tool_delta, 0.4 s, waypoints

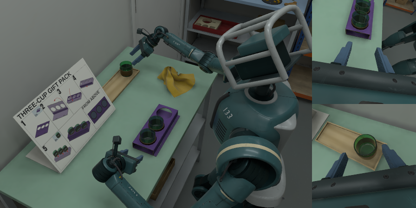R -120 955 1364, -72 68 -12, -17 0 99, 81. L -84 939 703, 37 59 72, 90 -1 -45, 55. Base. Camera 1914, 0 69 72, 100 0 0

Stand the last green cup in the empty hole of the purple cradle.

R495501567 L500500500 B500500500
